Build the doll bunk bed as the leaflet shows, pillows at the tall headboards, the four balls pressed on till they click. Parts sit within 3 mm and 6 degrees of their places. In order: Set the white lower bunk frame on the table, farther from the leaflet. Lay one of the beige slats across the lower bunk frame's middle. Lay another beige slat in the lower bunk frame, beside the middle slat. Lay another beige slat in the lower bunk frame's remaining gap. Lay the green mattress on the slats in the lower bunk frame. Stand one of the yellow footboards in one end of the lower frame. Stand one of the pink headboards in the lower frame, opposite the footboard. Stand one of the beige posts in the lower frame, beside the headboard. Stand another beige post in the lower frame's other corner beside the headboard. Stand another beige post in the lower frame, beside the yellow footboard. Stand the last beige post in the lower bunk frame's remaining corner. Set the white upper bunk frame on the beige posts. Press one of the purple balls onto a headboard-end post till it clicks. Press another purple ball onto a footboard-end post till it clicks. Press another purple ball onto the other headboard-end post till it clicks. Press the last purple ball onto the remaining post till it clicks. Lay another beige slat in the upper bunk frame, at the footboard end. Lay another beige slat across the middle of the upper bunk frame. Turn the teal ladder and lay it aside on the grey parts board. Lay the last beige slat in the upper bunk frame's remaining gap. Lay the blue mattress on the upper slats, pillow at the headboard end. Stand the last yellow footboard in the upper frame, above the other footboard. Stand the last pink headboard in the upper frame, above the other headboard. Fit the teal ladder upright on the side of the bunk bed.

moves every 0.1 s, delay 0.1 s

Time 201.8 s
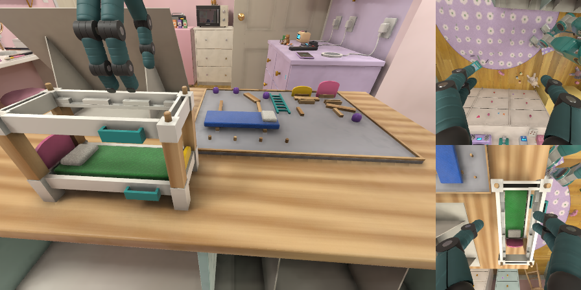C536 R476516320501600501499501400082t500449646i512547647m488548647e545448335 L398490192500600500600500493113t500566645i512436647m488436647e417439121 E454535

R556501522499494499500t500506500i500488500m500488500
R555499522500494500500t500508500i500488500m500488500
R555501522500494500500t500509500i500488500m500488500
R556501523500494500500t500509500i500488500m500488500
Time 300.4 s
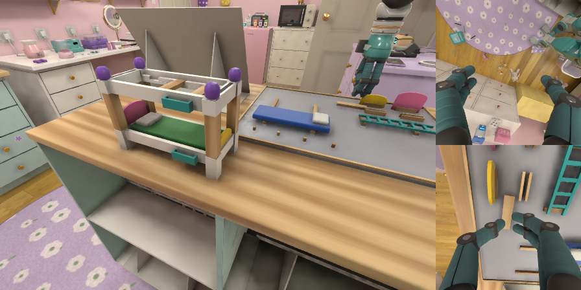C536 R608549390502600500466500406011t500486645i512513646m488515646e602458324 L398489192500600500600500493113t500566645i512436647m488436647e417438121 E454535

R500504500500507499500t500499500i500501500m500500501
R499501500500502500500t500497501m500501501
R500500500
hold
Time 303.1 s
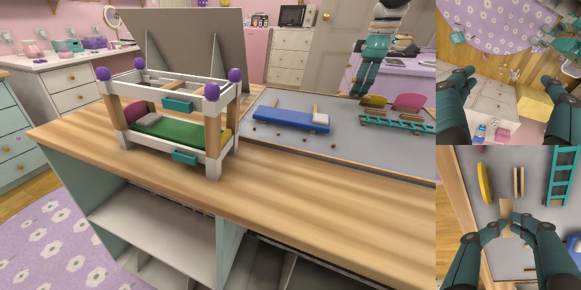C536 R606547390503600499457500410005t500489646i512510647m488510647e601457324 L398489192500600500600500493113t500566645i512436647m488436647e417438121 E454535

R477455492501491500500
R470459490501489500500
R466465488501488500500
R464472487501488500500
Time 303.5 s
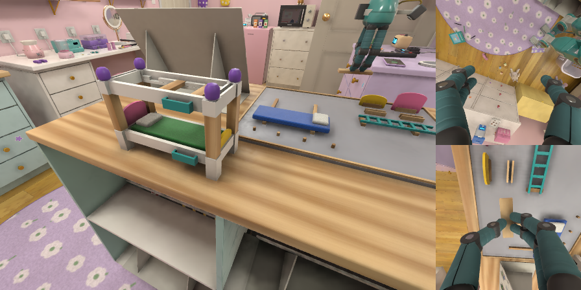C536 R595528386503600502471503404005t500489646i512510647m488510647e607446317 L398489192500600500600500493113t500566645i512436647m488436647e417438121 E454535

R466478488501489500500
R479488493501493501500
hold
hold
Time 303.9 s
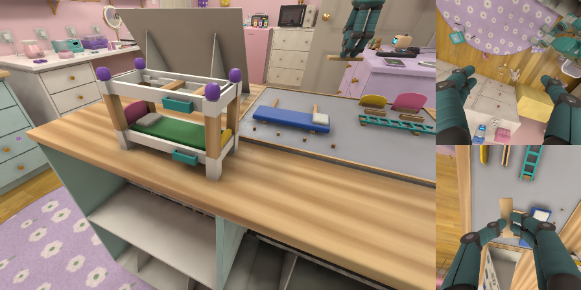C536 R584520383502600504483505402005t500489646i512510647m488510647e610442313 L398490192500600500600500493113t500566645i512436647m488436647e417438121 E454535

R500501500499500500500
hold
hold
R482495494501494500500
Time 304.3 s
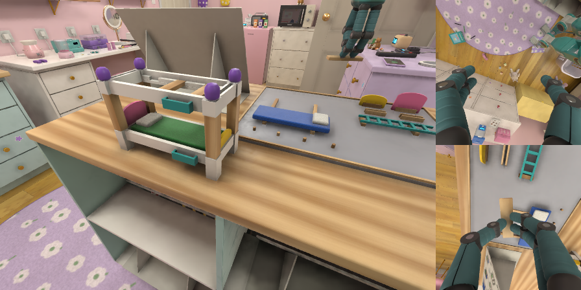C536 R584521383502600504484504401005t500489646i512510647m488510647e609442313 L398489192500600500600500493113t500566645i512436647m488436647e417438121 E454535

R464490488502488500500
R452488484502485501500
R448490482502484501500
R446493482502483501500
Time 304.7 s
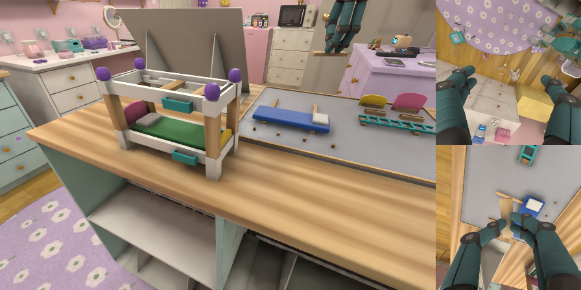C536 R568517378500600506501506400005t500489646i512510647m488510647e609442313 L398489192500600500600500493113t500566645i512436647m488436647e417438121 E454535

R447495482502482501500
R446497482502482502500
R446498482502483502500
R446499482501483502500
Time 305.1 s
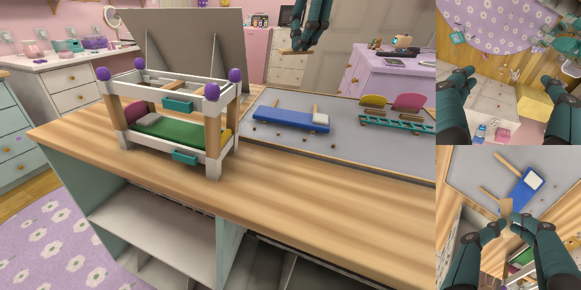C536 R544515370496599509527510404005t500489646i512510647m488510647e605443318 L398489192500600500600500493113t500566645i512436647m488436647e417438121 E454535

R447500482501482502500e477505518
R446500483502482502500
R446499482502482502500
R447501482501483502500
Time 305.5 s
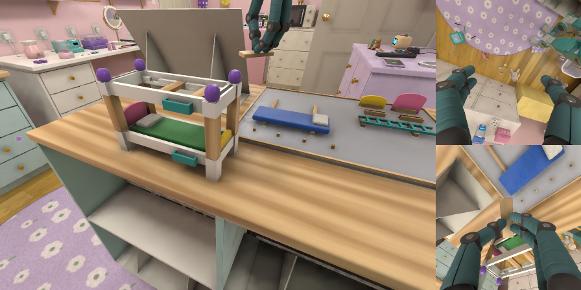C536 R524515364492599510548513413005t500489646i512510647m488510647e595446325 L398490192500600500600500493113t500566645i512436647m488436647e417439121 E454535

R447500483501483503500
R446499483501483503500
R447499483501483502500
R446500482501482502500e459506511
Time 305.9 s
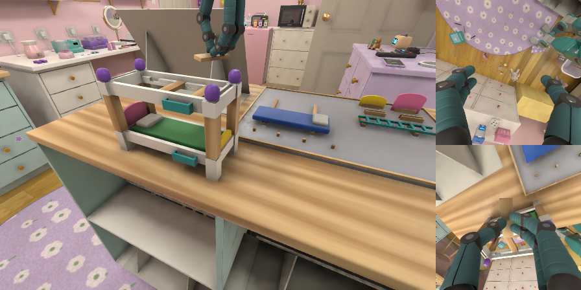C536 R497515355486599508570516431005t500489646i512510647m488510648e580451332 L398490192500600500600500493113t500566645i512436647m488436647e417439121 E454535

R446500483501483503500e458505509
R448500483501483503500e458506506
R453502485501484503500
R464506489501488503500
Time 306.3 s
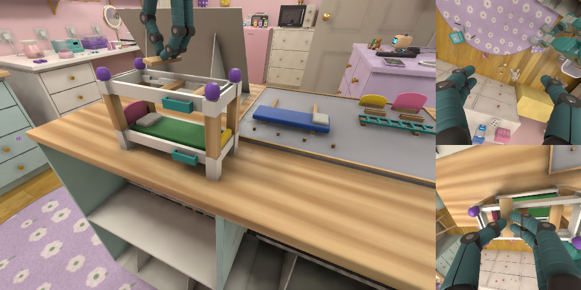C536 R474515348481598505585519451005t500489646i512510647m488510648e562453336 L398490192500600500600500493113t500566645i512436647m488436647e417439121 E454535

R479514493500493501500
R491510497
hold
R500500500
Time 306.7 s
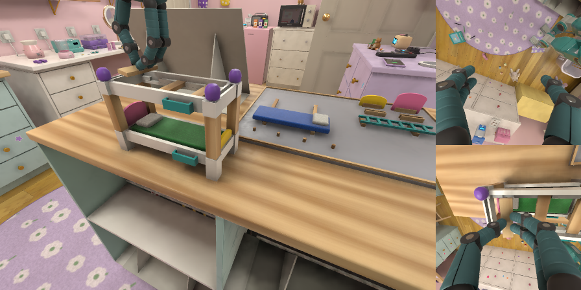C536 R466519345479598503589520459005t500489646i512510647m488510648e553457337 L398490192500600500600500493113t500566645i512436647m488436647e417439121 E454535

hold
R500501500
R500505501499500501500
R501508502498500501500
R501506503
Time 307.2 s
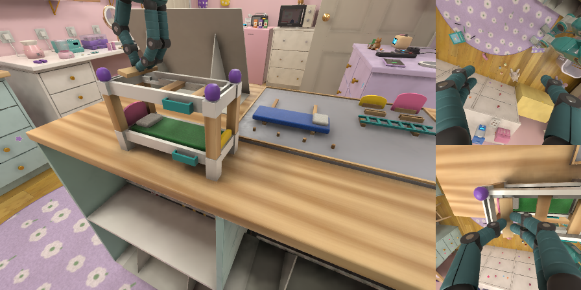C536 R466520345478598503589521459005t500489646i512510647m488510648e553457337 L398490192500600500600500493113t500566645i512436647m488436647e417439121 E454535

R500503502500500500500
R499504500503501499500
R499507499506501497500
R499507499505501498500
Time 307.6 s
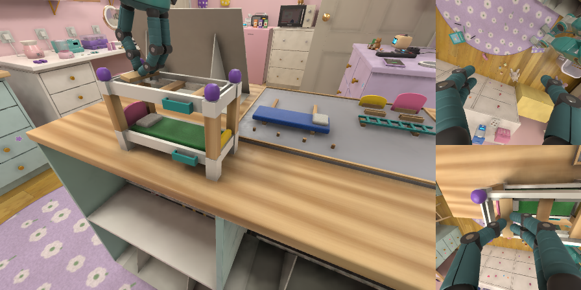C536 R466522346479598503589521459005t500489646i512510647m488510648e553458337 L398490192500600500600500493113t500566645i512436647m488436647e417439121 E454535

R500506499
hold
R502502500500500499500
R500502500498500494500
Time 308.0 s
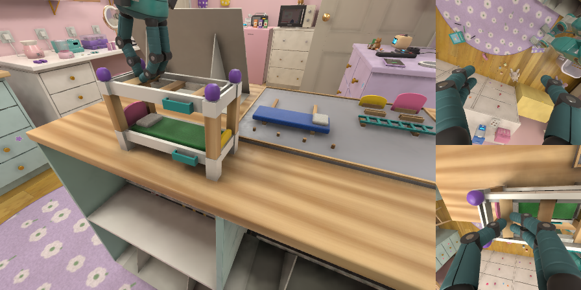C536 R466525346480598508589521459005t500489646i512510647m488510648e552459337 L398490192500600500600500493113t500566645i512436647m488436647e417439121 E454535

R497503501495500490500
R495503502494500488500
R496503502495500488500
R498502500497500492500
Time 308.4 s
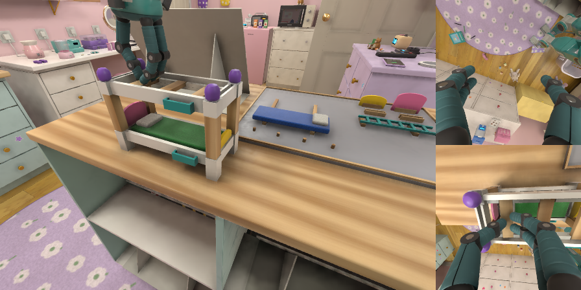C536 R466526346493600502590507458005t500489646i512510647m488510648e544459336 L398490192500600500600500493113t500566645i512436647m488436647e417439121 E454535

hold
hold
hold
R500495500
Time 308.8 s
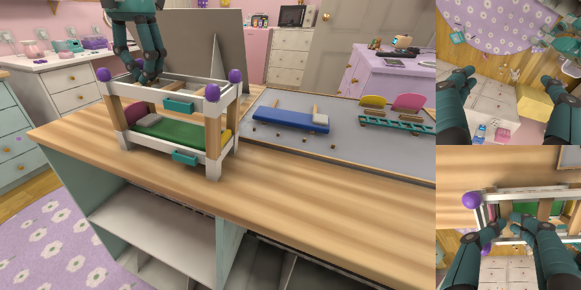C536 R465526346500600499591500458005t500488646i512510647m488510647e539460335 L398490192500600500600500493113t500566645i512436647m488436647e417439121 E454535

R500489500
R501486500500500502500
R501489500500500503500
R501494500500500506500
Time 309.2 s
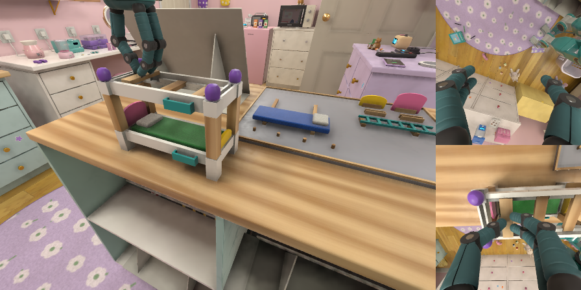C536 R465522346498600499591501458005t500488646i512510647m488510648e540458335 L398490192500600500600500493113t500566645i512436647m488436647e417439121 E454535

R501497500500499508500
R502500500500499508500
R502499500500500508500
R502499500499500508500
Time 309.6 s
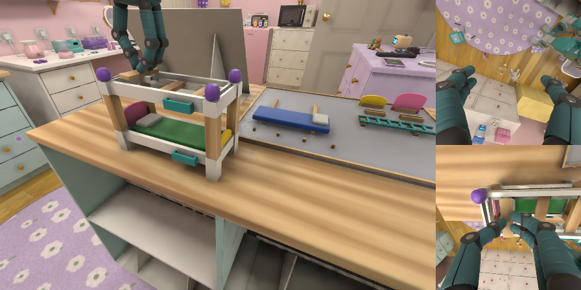C536 R466521346489599499591510459005t500488646i512510647m488510648e546458336 L398490192500600500600500493113t500566645i512436647m488436647e417439121 E454535

R502499500499499508500
hold
hold
R499500499
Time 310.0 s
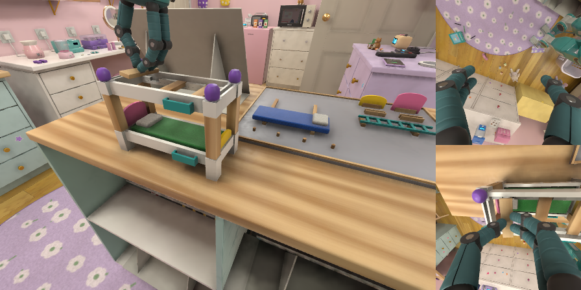C536 R466520346479598498589519459005t500488646i512510647m488510648e552458337 L398490192500600500600500493113t500566645i512436647m488436647e417439121 E454535

hold
hold
hold
R500502500501501501500
R501504500502501501500
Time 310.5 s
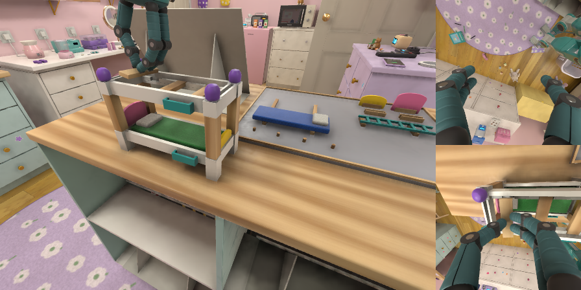C536 R466520346479598498589519459005t500488646i512510647m488510648e552459337 L398490192500600500600500493113t500566645i512436647m488436647e417439121 E454535

R502504501
R501502501501500500500
R500504500504501499500
R499507499506501498500
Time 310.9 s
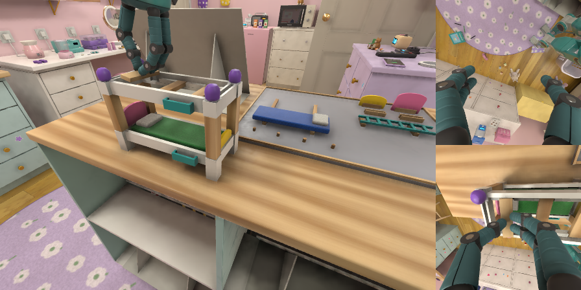C536 R466522346478598501589520459005t500488646i512510647m488510648e553459337 L398490192500600500600500493113t500566645i512436647m488436647e417439121 E454535

R499507499505501498500
R499506499
R500504500
R501502500499500499500
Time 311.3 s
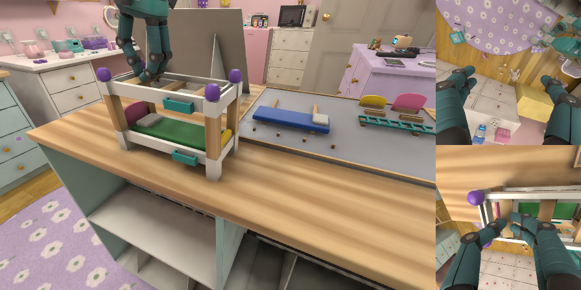C536 R466525346481598507589521459005t500488646i512510647m488510648e552459337 L398490192500600500600500493113t500566645i512436647m488436647e417439121 E454535

R500501501497500495500
R498502501496500490500
R496503501495500487500
R496504502495500488500
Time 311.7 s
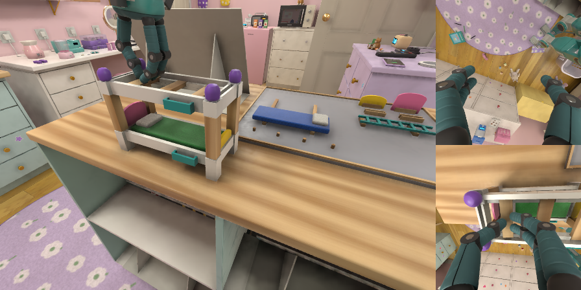C536 R466525346488599504590513458005t500488646i512510647m488510648e547460337 L398490192500600500600500493113t500566645i512436647m488436647e417439121 E454535

R498502501497500493500
hold
R500501500
hold
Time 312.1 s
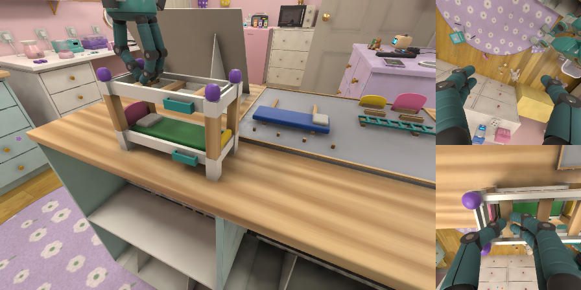C536 R465526346499600499591500458005t500488646i512510647m488510648e539460335 L398490192500600500600500493113t500566645i512436647m488436647e417439121 E454535

hold
R500494500
R500488500
R500485500499500502500
R501488500499500503500
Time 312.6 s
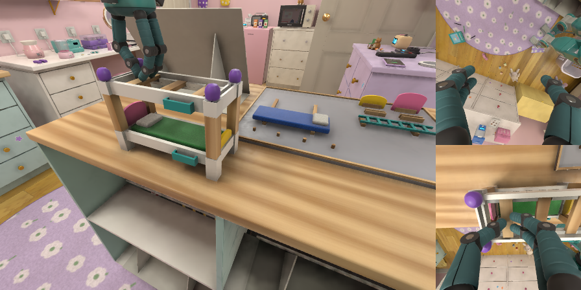C536 R465524346499600499591500458005t500488646i512510647m488510648e539459335 L398490192500600500600500493113t500566645i512436647m488436647e417439121 E454535

R502493500499500506500
R502498500499499508500
R502500500499499509500
R502499499499499509500e520498503
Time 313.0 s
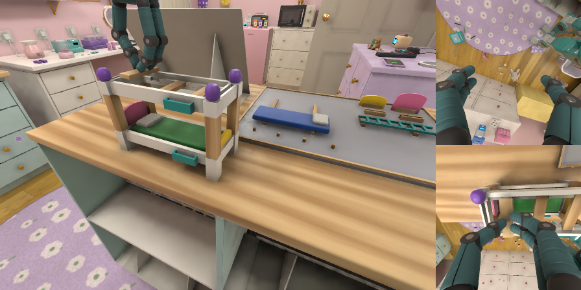C536 R466520346493600497591506458005t500488646i512510647m488510648e545458336 L398490192500600500600500493113t500566645i512436647m488436647e417439121 E454535

R502499499499499509500
R501499499499499508500
R501499500499500506500
hold
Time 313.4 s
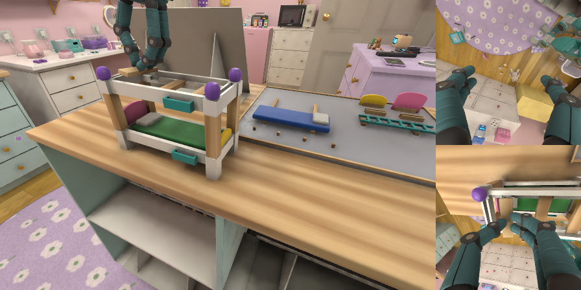C536 R466519346478598496590518460005t500488646i512510647m488510648e552458337 L398489192500600500600500493113t500566645i512436647m488436647e417438121 E454535

R500500500
hold
hold
hold
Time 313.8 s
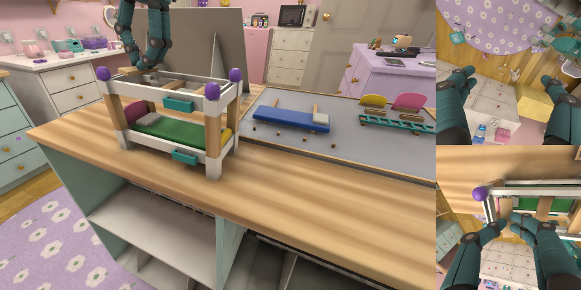C536 R466520346476597495589520459005t500488646i512510647m488510648e554458337 L398489192500600500600500493113t500566645i512436647m488436647e417438121 E454535

R500503500502501499500
R501505500505501498500
R501504501504501499500
R501503501
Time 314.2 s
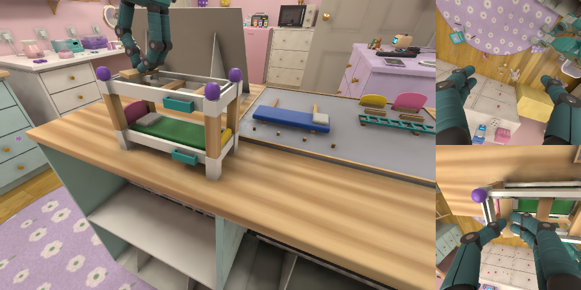C536 R466521346478597500589520460005t500488646i512510647m488510648e553458337 L398489192500600500600500493113t500566645i512436647m488436647e417438121 E454535

R501505501503501498500
R499507499506502497500
R498507499505501498500
R499506499502500499500
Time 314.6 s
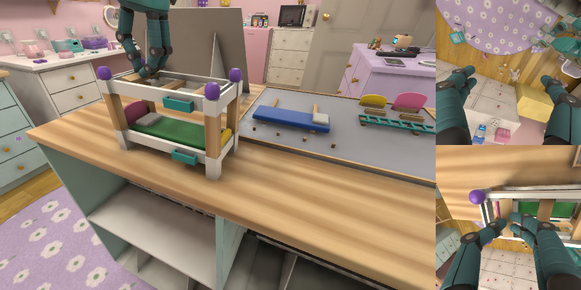C536 R466523346480598506589521459005t500488646i512510647m488510648e552458337 L398489192500600500600500493113t500566645i512436647m488436647e417438121 E454535

R501504499
R502502499500500499500
R500502501498500495500
R497502502495500490500
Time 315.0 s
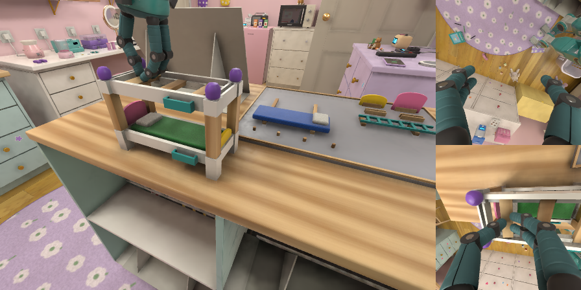C536 R467524346481598507589520459005t500488646i512510647m488510648e552458337 L398489192500600500600500493113t500566645i512436647m488436647e417438121 E454535

R496504502494500487500
R496504501495500488500
R498502500497500493500
hold
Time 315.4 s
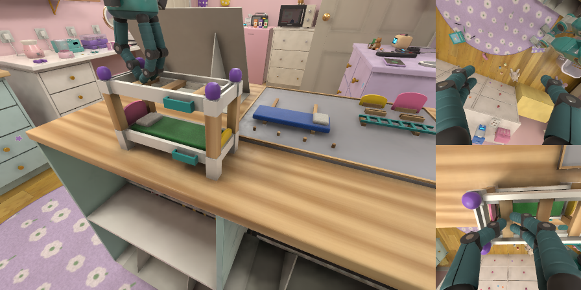C536 R465526346498600498591501458005t500488646i512510647m488510648e541459336 L398489192500600500600500493113t500566645i512436647m488436647e417438121 E454535

hold
R500494500
R500487500
R500485500500500502500
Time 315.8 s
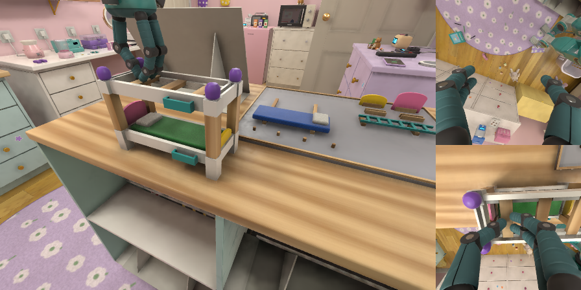C536 R465524346499600498591500458005t500488646i512510647m488510648e539459336 L398489192500600500600500493113t500566645i512436647m488436647e417438121 E454535

R501489500499500503500
R502494500499499506500
R502498500499499508500
R502500500498499509500
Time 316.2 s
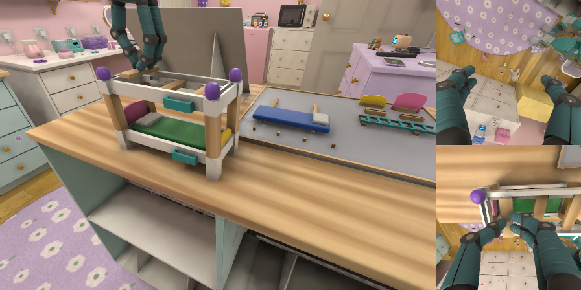C536 R466520346494600497591504459005t500488646i512510647m488510648e543457336 L398489192500600500600500493113t500566645i512436647m488436647e417438121 E454535

R501499500498499509500
R501499500499499509500
R502499499499499508500
R501499499499500505500
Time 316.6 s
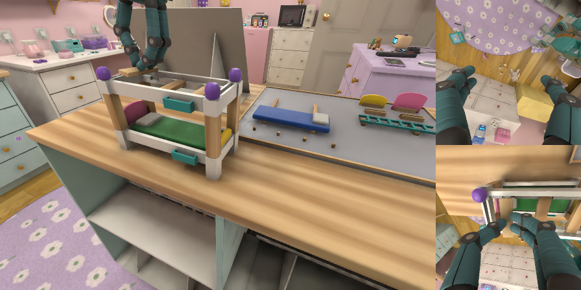C536 R466520346480598495590517460005t500488646i512510647m488510648e551458337 L398489192500600500600500493113t500566645i512436647m488436647e417438121 E454535

R500500500499500502500
hold
hold
R501503500503501500500
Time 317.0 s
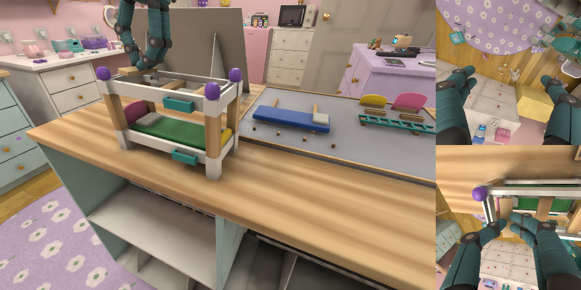C536 R466520346477597494590519460005t500488646i512510647m488510648e553459337 L398489192500600500600500493113t500566645i512436647m488436647e417438121 E454535

R501506500505502500500
R501505501504502499500
R501502501502501499500
R499504500504501498500
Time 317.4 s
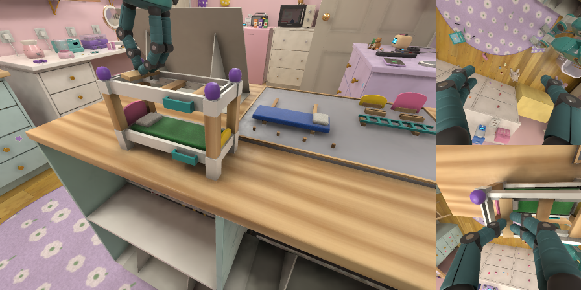C536 R466521346477597499589520459005t500488646i512510647m488510648e554459337 L398489192500600500600500493113t500566645i512436647m488436647e417438121 E454535

R499507499506501498500
R499507499505501498500
R500506499
hold
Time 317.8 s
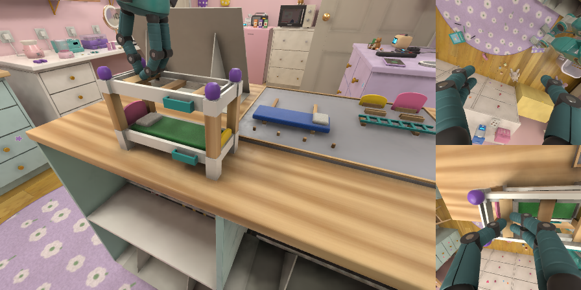C536 R466524346480598506589521459005t500488646i512510647m488510648e552459337 L398489192500600500600500493113t500566645i512436647m488436647e417438121 E454535

R501502500499500499500
R499501501497500495500
R497502501495500490500
R496504501495500488500
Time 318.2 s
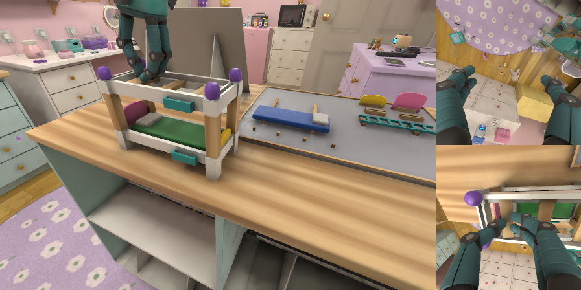C536 R466525346485599503590515458005t500488646i512510647m488510648e550459337 L398489192500600500600500493113t500566645i512436647m488436647e417438121 E454535

R497504502495500488500
R498502501497500492500
hold
hold
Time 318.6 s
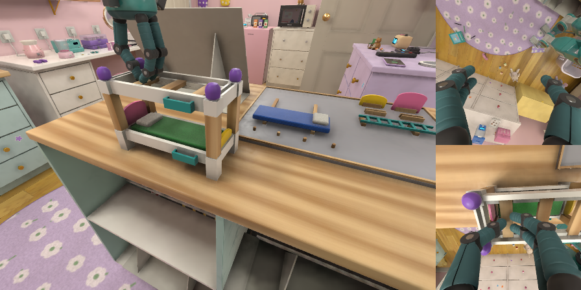C536 R465526346499600497591500458005t500488646i512510647m488510648e540460336 L398489192500600500600500493113t500566645i512436647m488436647e417438121 E454535

hold
Rt500509495i500494497m500493496
Rt500502498i500500499m500500498
Rt500497500i500504500m500504499
Rt500496500i500504500m500505499
Rt500495501i500505501m500504501
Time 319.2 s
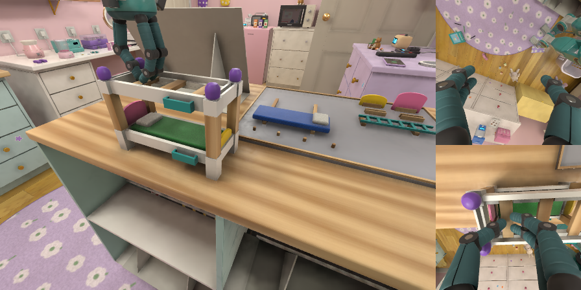C536 R465526346499600498591500458006t500488645i512511646m488511646e539460336 L398489192500600500600500493113t500566645i512436647m488436647e417438121 E454535

Ri500502501
R500500500t500497500m500501500
Rt500498500
Rt500499500
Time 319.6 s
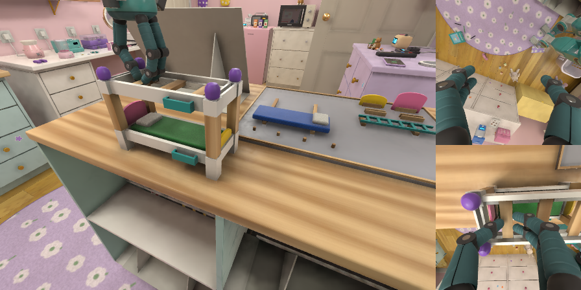C536 R466526346499600498591500458014t500484646i512515647m488515647e539460336 L398489192500600500600500493113t500566645i512436647m488436647e417438121 E454535

Rt500501500
R500497500t500497500i500505499m500505500
R501487500500501500500t500488500i500513499m500513500
R504476500500503500500t500480500i500521500m500521500
R521471502500510500500t500479500i500522500m500522500
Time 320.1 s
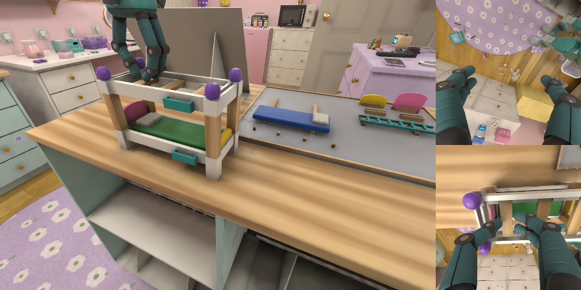C536 R466524346499600498590500457023t500479646i512519646m488519646e540459336 L398489192500600500600500493113t500566645i512436647m488436647e417438121 E454535

R539474505500517500500i500515500m500515500
R552483506500522500500e551483501
R557494506500523499500
R559499507500524499500
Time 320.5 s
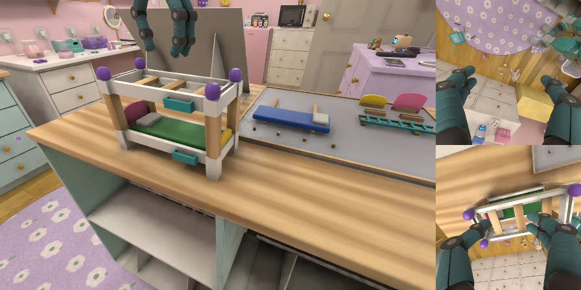C536 R480513348498600499579501438064t500459646i512540647m488540646e555452336 L398489192500600500600500493113t500566645i512436647m488436647e417438121 E454535

R559502506500525499500
R559501507500525499500
R559501507499525499500
R558502507499525499500
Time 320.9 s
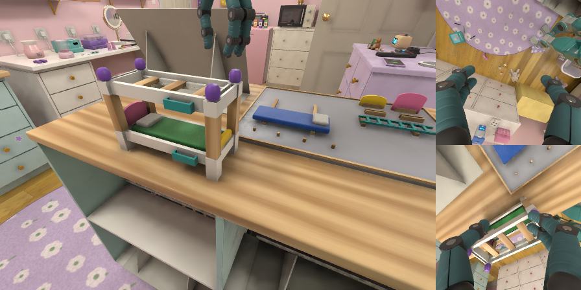C536 R506513351499600500551501414065t500458646i512541647m488541646e579449332 L398490192500600500600500493113t500566645i512436647m488436647e417439121 E454535

R558503506500525499500
R558506507500525499500
R557510507500524499500
R556515507500524499500
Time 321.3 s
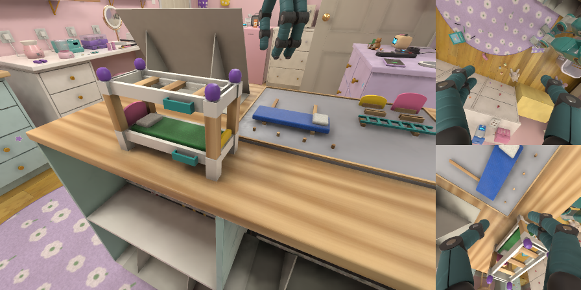C536 R531515354500600501515501401066t500458646i512541647m488541646e599445322 L398490192500600500600500493113t500566645i512436647m488436647e417439121 E454535

R554520507500523499500
R551529507499522499500
R546537506499521499500
R536545505500517499500
